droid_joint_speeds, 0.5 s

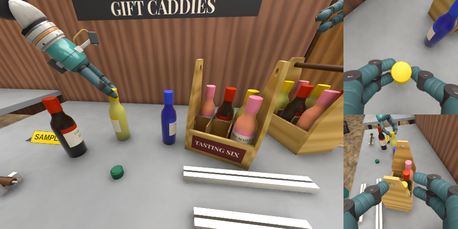R joints 86 95 -81 90 164 -65 7, 476 -297 340, 18 84 -51, 98 -21 -1, 34, tips 0 -26 145, 12 25 146, -12 25 146. L joints 77 74 -72 103 -82 46 -103, 530 195 178, 33 -46 -82, -82 -57 0, 19, tips 0 20 145, 12 -15 146, -12 -17 146. Torso joints 482. Base. Head 2 29. Camera 199 3 284, 88 2 -48, 3 -100 0

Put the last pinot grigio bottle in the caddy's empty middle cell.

[0.00, 0.00, 0.00, 0.00, 0.00, 0.00, 0.00, 0.73, 0.000, 0.000, 0.000, 0.000, 0.000, 0.000, 0.000, 0.000, 0.000, 0.15, 0.03, 0.01, 0.16, -0.14, 0.09, 0.41, 0.97, 0.000, -0.013, -0.006, 0.000, 0.008, -0.004, 0.000, 0.009, -0.004, 0.000, 0.000, 0.000, 0.000, 0.00, 0.00]
